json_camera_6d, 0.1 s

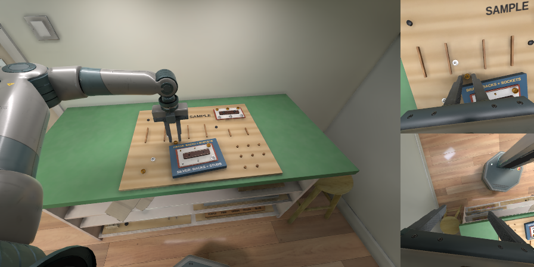R 544 91 227, 0 72 70, -98 -15 15, 128. L -111 21 695, 0 71 70, 99 -10 10, 28. Base. Head 12 44. Camera 543, 0 -71 -70
{"right": {"position": [0.544, 0.091, 0.227], "rotation": [-0.216, 0.682, -0.699, -0.976, -0.151, 0.154], "gripper": 0.128}, "left": {"position": [-0.111, 0.021, 0.695], "rotation": [-0.138, -0.694, 0.707, 0.990, -0.099, 0.096], "gripper": 0.028}, "base": [0.000, 0.000, 0.000], "head": [0.217, 0.773]}

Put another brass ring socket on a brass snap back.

{"right": {"position": [0.543, 0.090, 0.227], "rotation": [-0.216, 0.683, -0.698, -0.976, -0.151, 0.154], "gripper": 0.128}, "left": {"position": [-0.111, 0.031, 0.705], "rotation": [-0.138, -0.693, 0.708, 0.990, -0.099, 0.097], "gripper": 0.028}, "base": [0.000, 0.000, 0.000], "head": [0.217, 0.773]}
